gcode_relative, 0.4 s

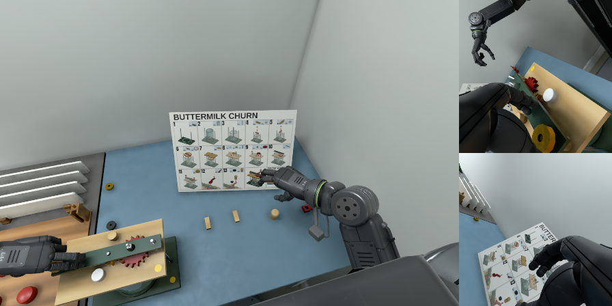R 363 -188 237, 35 24 -91, 74 52 42, 42, tips 13 12 105, 20 67 106, 5 66 105, -8 34 55, -18 33 50. L 312 309 229, 17 -4 -98, 14 99 -2, 76, tips 13 5 105, 20 -84 106, 5 -83 106, -8 -34 55, -18 -32 49. Base. Camera 124 -17 738, 60 -16 -79, -25 -97 0

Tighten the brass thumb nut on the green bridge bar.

T1 G91 G1 X0.0 Y0.0 Z0.0 A0.0 B0.0 C0.0 S41.7
T2 G91 G1 X-2.8 Y-4.5 Z1.1 A0.0 B3.5 C-8.1 S76.4
T2 M100 (little) -0.3 0.0 1.0
